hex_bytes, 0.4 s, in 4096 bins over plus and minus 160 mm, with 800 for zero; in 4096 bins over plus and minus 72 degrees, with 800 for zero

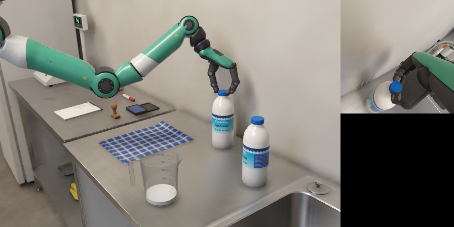R 180 438 1321, 0 100 0, 88 0 -47, 29, tips 21 33 153, 34 83 154, 8 83 154. Camera 1587, -2 37 93, 100 5 0

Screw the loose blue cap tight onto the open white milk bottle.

8048047A0800800800C097CD66188A81E8C68338038C7840
